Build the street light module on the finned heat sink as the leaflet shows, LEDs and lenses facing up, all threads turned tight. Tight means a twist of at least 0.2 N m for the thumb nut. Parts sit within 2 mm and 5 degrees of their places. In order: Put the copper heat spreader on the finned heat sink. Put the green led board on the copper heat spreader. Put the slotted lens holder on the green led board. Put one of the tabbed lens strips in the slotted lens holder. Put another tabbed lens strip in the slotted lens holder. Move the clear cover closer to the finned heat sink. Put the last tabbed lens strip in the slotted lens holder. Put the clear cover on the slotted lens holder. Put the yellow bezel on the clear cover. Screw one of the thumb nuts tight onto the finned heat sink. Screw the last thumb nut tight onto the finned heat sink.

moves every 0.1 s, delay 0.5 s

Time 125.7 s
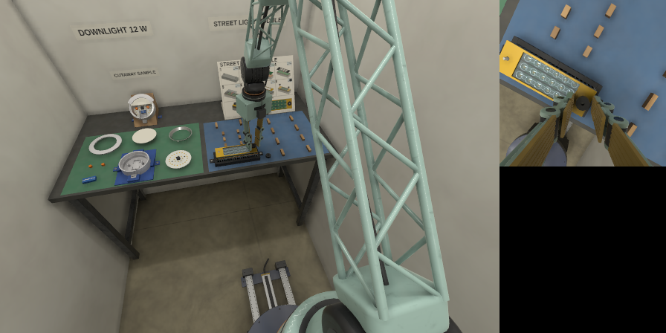C549 R500669435500600500574500568034e517490367

R500500500500460500500
R500500500500460500500
R500500500500460501500
R500500500500460501500
R500500500500460500500
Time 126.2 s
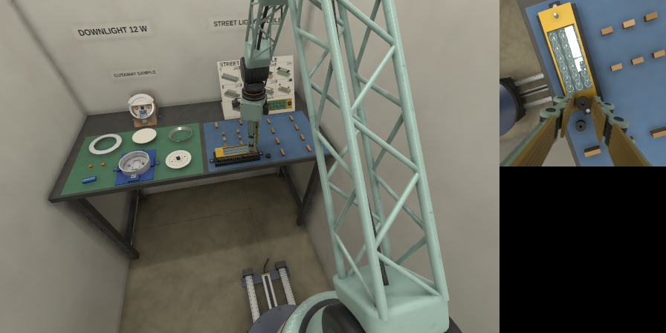C549 R500669435500600500507500600034e517490367

R500500500500460500500
R500500500500460500500
R500500501500460500500
R499500500500460500500
R500500500500460500500
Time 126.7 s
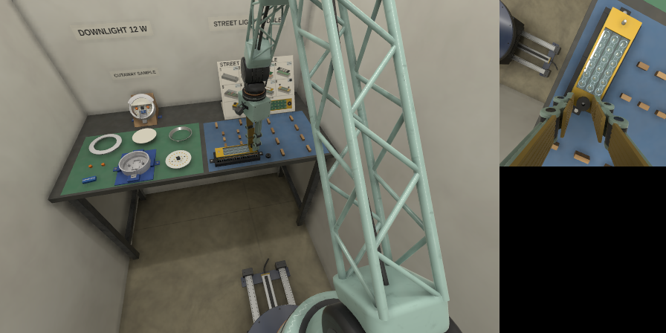C549 R500669435500600500437500578034e517490367

R500500500500460500500
R500500500500460500500
R500500500500460500500
R500500500500460500500
R500500500500460500500
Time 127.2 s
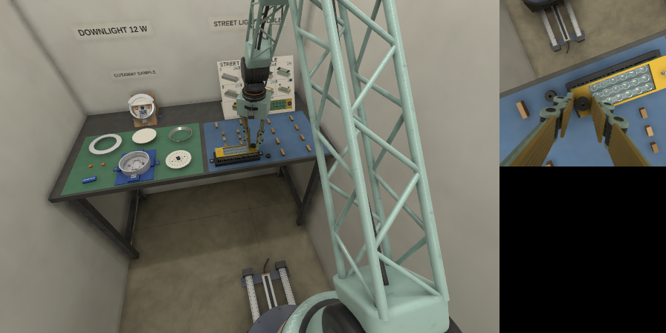C549 R500669435500600500401500514034e517490367

R500500500500460500500
R500500500500460500500
R500500500500461500500
R500500500500461500500
R500500500500460500500
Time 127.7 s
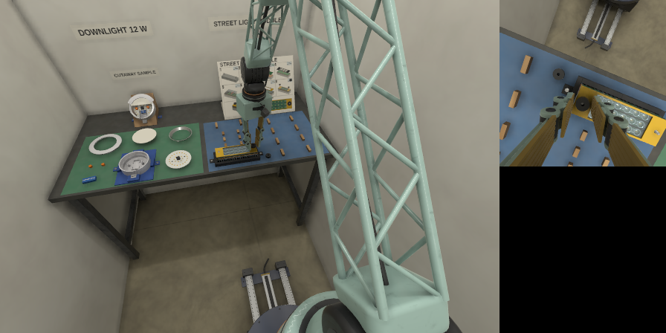C549 R500669435500600500418500442034e517490367

R500500500500460500500
R500500500500460500500
R500500500500460500500
R500500500500460500500
R500500500500460500500
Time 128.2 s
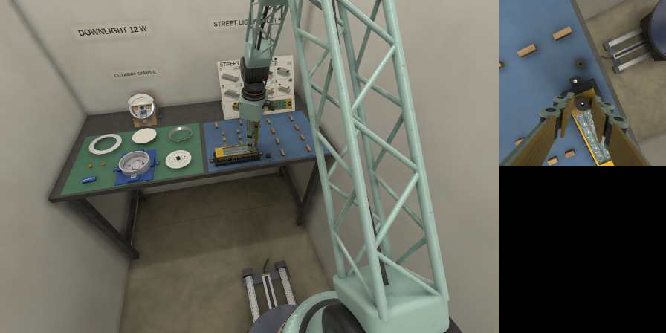C549 R500669435500600500479500402034e517490367

R500500500500460500500
R500500500500460500500
R500500500500460501500
R500500500500460501500
R501500500500462500500
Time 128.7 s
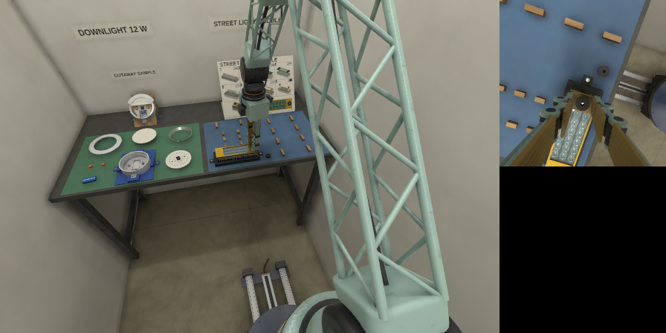C549 R500669435500600500552500415034e517490367

R500500500500465500482
R500500500500476500500
R500500500500489500500
hold
hold
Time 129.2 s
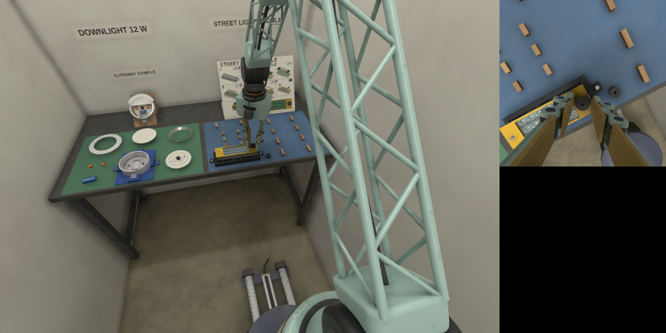C549 R500669435500600500596500473034e517490367

hold
hold
hold
hold
hold
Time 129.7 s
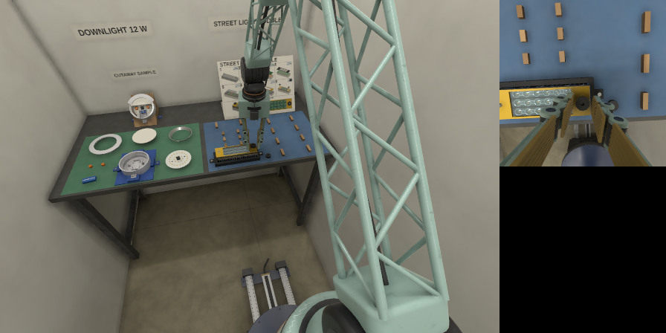C549 R500669435500600500600500502034e517490367

R500500500500517500500
R500500500500534500490
R500500500500540500500
R500500500500540500500
R500500500500540500500
